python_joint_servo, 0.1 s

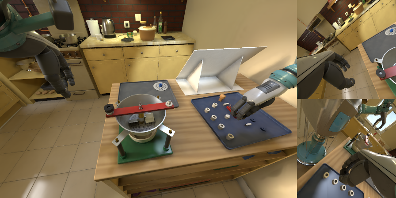R joints 105 71 -86 94 128 -90 -76, 441 -340 991, 0 -1 -100, -19 98 -1, 21, tips 15 29 124, 23 65 125, 6 66 125. L joints 145 49 -89 131 99 -109 106, 386 213 1145, 0 0 -100, -88 -48 0, 34, tips 15 -22 124, 24 -72 125, 6 -71 125. Torso joints 239. Base. Camera 180 3 1299, 74 2 -67, 3 -100 0
right.servo_j([1.834, 1.245, -1.505, 1.634, 2.230, -1.563, -1.332])
right.gripper.move(0.021)
right.move_thumb(0.015, 0.029, 0.124)
right.move_index(0.023, 0.065, 0.125)
right.move_middle(0.006, 0.066, 0.125)
left.servo_j([2.535, 0.856, -1.553, 2.293, 1.732, -1.894, 1.844])
left.gripper.move(0.034)
left.move_thumb(0.015, -0.022, 0.124)
left.move_index(0.024, -0.072, 0.125)
left.move_middle(0.006, -0.071, 0.125)
torso.move(0.239)
base.move(0.000, 0.000, 0.000)

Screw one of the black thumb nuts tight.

right.servo_j([1.881, 1.156, -1.482, 1.696, 2.257, -1.549, -1.213])
right.gripper.move(0.007)
right.move_thumb(0.015, 0.038, 0.122)
right.move_index(0.023, 0.060, 0.124)
right.move_middle(0.006, 0.060, 0.123)
left.servo_j([2.599, 0.768, -1.656, 2.261, 1.780, -1.901, 2.022])
left.move_thumb(0.015, -0.023, 0.124)
left.move_index(0.024, -0.071, 0.125)
left.move_middle(0.006, -0.072, 0.125)
